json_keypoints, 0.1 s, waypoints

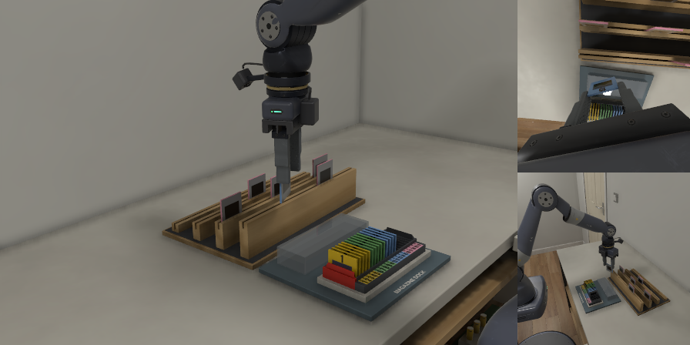R 552 71 157, 0 0 -100, 54 -84 1, 49. Base. Camera -107 641 458, 75 -58 -33, -62 -78 -3
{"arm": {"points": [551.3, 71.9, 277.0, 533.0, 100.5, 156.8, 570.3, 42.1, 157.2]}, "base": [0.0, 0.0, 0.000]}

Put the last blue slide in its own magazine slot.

{"arm": {"points": [534.9, 57.2, 277.4, 513.7, 80.5, 157.2, 556.7, 32.7, 157.6]}, "base": [-0.5, 0.3, 0.000]}
